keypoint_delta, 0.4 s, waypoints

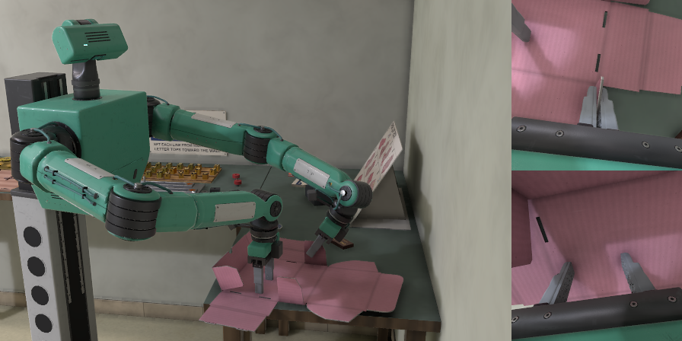R 14 700 1338, 0 100 0, 35 0 94, 65. L 147 672 1460, -50 85 18, 35 1 93, 3. Base. Camera 714, 0 29 96, 100 1 0

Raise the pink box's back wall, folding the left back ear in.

R500511499498499497501499505 L453485519563529471566529479 B500500500
